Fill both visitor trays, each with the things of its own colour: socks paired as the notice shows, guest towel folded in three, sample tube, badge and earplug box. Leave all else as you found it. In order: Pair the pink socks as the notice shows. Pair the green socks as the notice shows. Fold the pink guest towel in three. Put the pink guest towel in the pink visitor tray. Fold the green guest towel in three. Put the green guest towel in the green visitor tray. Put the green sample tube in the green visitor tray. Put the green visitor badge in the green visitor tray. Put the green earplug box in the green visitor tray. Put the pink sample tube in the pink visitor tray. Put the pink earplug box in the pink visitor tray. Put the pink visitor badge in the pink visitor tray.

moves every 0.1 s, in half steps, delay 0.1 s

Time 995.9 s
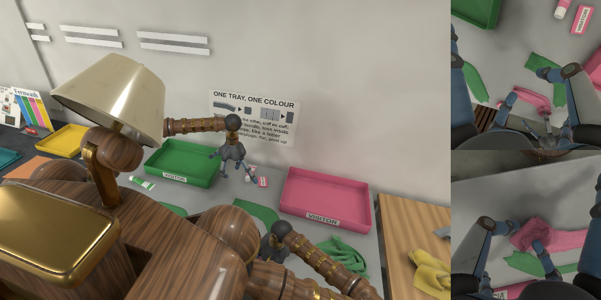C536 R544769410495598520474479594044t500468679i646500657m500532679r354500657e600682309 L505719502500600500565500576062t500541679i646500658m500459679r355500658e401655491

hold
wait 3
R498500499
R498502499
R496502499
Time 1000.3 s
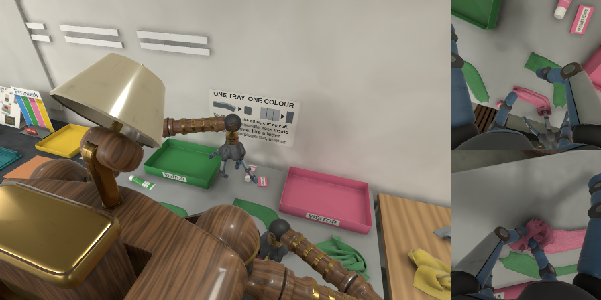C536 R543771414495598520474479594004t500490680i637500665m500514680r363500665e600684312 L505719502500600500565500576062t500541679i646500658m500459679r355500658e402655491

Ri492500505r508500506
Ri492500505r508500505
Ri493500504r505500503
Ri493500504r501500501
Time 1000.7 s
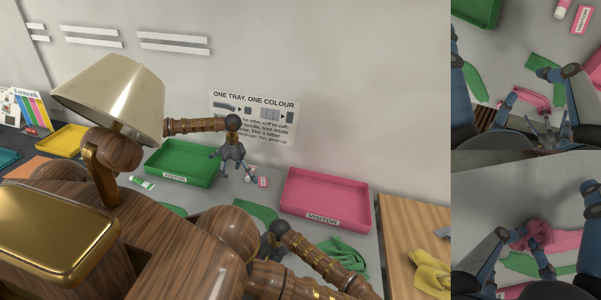C536 R543771414495598520474479594004t500490680i627500671m500514680r372500672e600684312 L505719502500600500565500576062t500541679i646500658m500459679r354500658e402655491

Ri493500504r503500501
Ri494500503
Ri494500503r502500501
Rr504500502
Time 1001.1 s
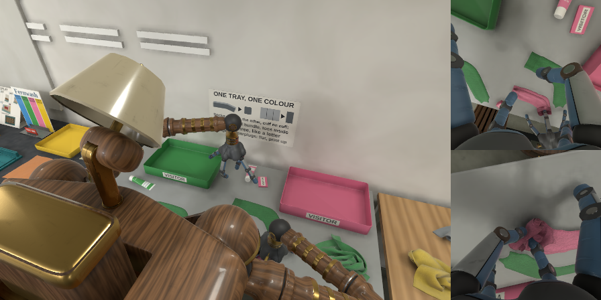C536 R543771414495598520474479594004t500490680i619500675m500514680r376500673e600684312 L505719502500600500565500576062t500541679i646500658m500459679r355500658e402655491

Ri497500502r505500503
Rr504500502
Rr503500501
hold
Rr502500501
Rr503500501
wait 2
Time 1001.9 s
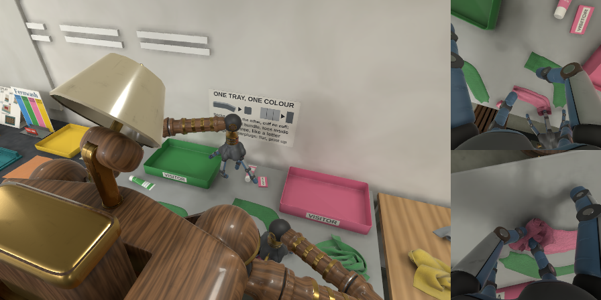C536 R543771414495598520474479594004t500490680i616500677m500514680r384500677e600684312 L505719502500600500565500576062t500541679i646500658m500459679r355500658e402655491

Rr501500500
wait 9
R497496500498498499500
R496494502496498499500
R495490506494498498500
R494482508492496497500
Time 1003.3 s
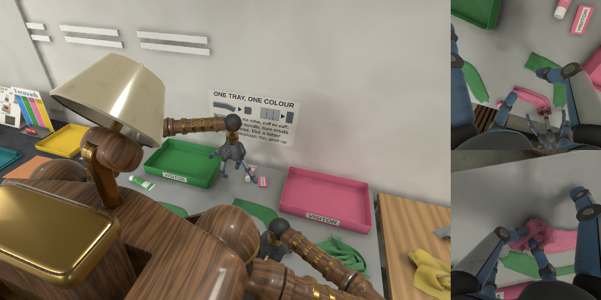C536 R542770414495598519474481594004t500490680i616500677m500514680r385500677e601683314 L505719502500600500565500576062t500541679i646500658m500459679r355500658e402655491

R494478508491494496500
R494478508491494496500
R493480510490492497500
R492480511488492496500
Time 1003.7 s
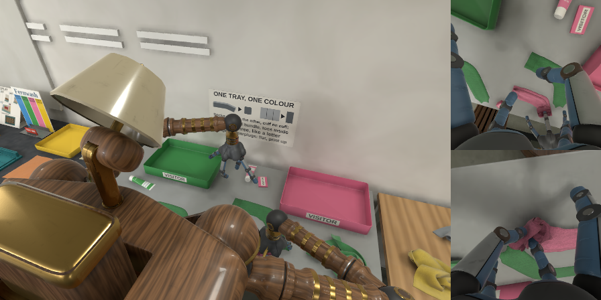C536 R542766416497599512470487594004t500490680i616500677m500514680r385500677e604680323 L505719502500600500565500576062t500541679i646500658m500459679r355500658e401655491

R489480515489492495500
R488482516489490495500
R488486516489490495500
R485488517489490495500
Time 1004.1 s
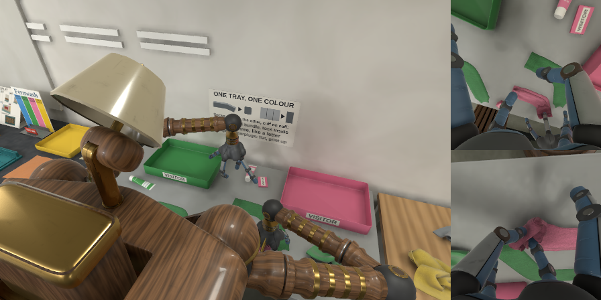C536 R540762419499600503463496593004t500489680i616500677m499514680r385500677e605676336 L505719502500600500565500576062t500541679i646500658m500459679r355500658e402655491

R485486517487488493500
R487486518487486493500m501475485
R486490519487486493500
R484492518489486492500
